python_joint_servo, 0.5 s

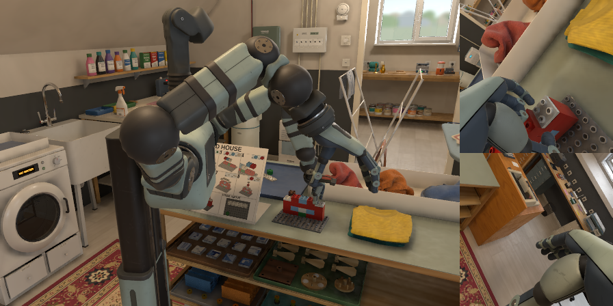R joints 170 59 50 103 84 -20 -53, 435 -356 442, 0 0 -100, 100 0 0, 81, tips 13 -10 103, 18 89 104, 3 90 105, -11 90 102. L joints 124 -9 -4 109 24 -3 71, 486 302 83, 0 -6 -100, -36 -93 6, 29, tips 13 -11 91, 13 -67 91, 5 -38 57, -9 -35 51. Torso joints 794. Base. Camera 311 -975 701, -12 94 -31, 99 12 -2
right.servo_j([2.968, 1.033, 0.873, 1.798, 1.466, -0.342, -0.920])
right.gripper.move(0.081)
right.move_thumb(0.013, -0.010, 0.103)
right.move_index(0.018, 0.089, 0.104)
right.move_middle(0.003, 0.090, 0.105)
right.move_ring(-0.011, 0.090, 0.102)
left.servo_j([2.157, -0.153, -0.068, 1.900, 0.419, -0.054, 1.245])
left.gripper.move(0.029)
left.move_thumb(0.013, -0.011, 0.091)
left.move_index(0.013, -0.067, 0.091)
left.move_middle(0.005, -0.038, 0.057)
left.move_ring(-0.009, -0.035, 0.051)
torso.move(0.794)
base.move(0.000, 0.000, 0.000)

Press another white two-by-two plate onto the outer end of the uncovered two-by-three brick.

right.servo_j([2.966, 1.034, 0.873, 1.800, 1.464, -0.340, -0.917])
left.servo_j([2.089, -0.175, 0.000, 1.882, 0.536, -0.025, 1.282])
left.move_thumb(0.013, -0.011, 0.090)
left.move_middle(0.005, -0.037, 0.062)
left.move_ring(-0.008, -0.034, 0.055)
torso.move(0.795)
